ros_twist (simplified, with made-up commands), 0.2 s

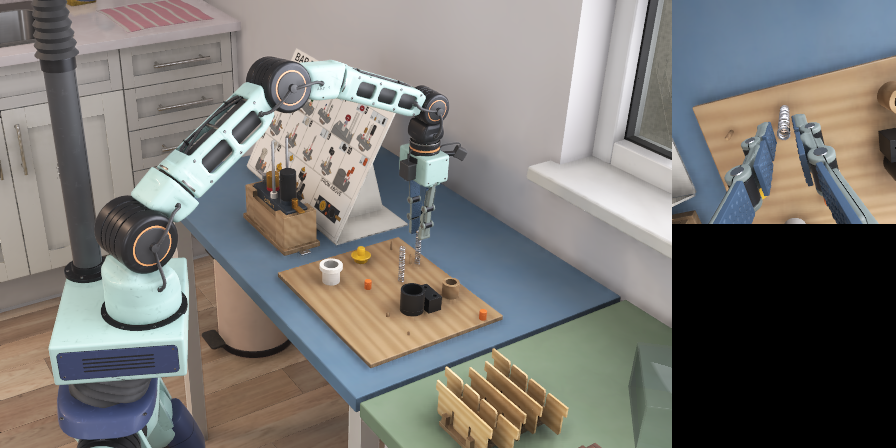R 593 304 93, 0 1 -100, 41 -91 -1, 20. Base. Camera 188 -1323 1001, 12 87 -48, 99 -13 1

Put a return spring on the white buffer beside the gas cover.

twist: {linear: {x: -0.001, y: -0.001, z: -0.021}, angular: {x: 0.00, y: 0.00, z: 0.00}}
gripper: {position: 0.021}
cmd_vel: {linear: {x: 0.000, y: 0.000}, angular: {z: 0.00}}
